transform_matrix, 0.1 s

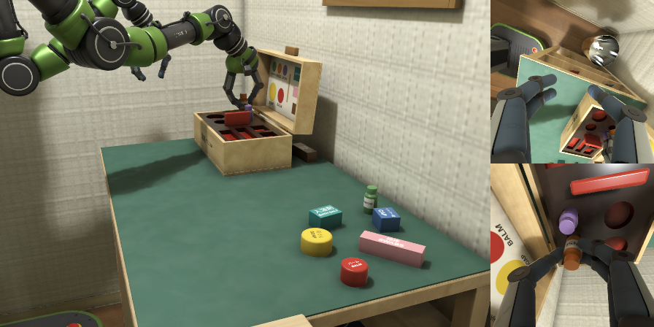R 688 118 129, 10 18 -98, -99 7 -9, 18, tips 0 -19 145, 12 16 146, -12 16 146. L 458 282 192, 0 -1 -100, 96 29 0, 45, tips 0 32 145, 12 -31 146, -12 -31 146. Base. Camera 263 -1071 397, 32 88 -34, 94 -34 0
right matrix: -0.050 -0.994 0.097 0.688 -0.982 0.066 0.178 0.118 -0.183 -0.086 -0.979 0.129; gripper: 0.018; thumb: 0.000 -0.019 0.145; index: 0.012 0.016 0.146; middle: -0.012 0.016 0.146
left matrix: -0.294 0.956 0.004 0.458 0.956 0.294 -0.006 0.282 -0.006 0.002 -1.000 0.192; gripper: 0.045; thumb: 0.000 0.032 0.145; index: 0.012 -0.031 0.146; middle: -0.012 -0.031 0.146
base: 0.000 0.000 0.000

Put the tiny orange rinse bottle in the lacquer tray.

right matrix: -0.049 -0.994 0.098 0.688 -0.982 0.066 0.178 0.117 -0.183 -0.087 -0.979 0.122; gripper: 0.003; thumb: 0.000 -0.012 0.143; index: 0.012 0.010 0.143; middle: -0.012 0.010 0.144
left matrix: -0.294 0.956 0.003 0.458 0.956 0.294 -0.006 0.282 -0.006 0.002 -1.000 0.192
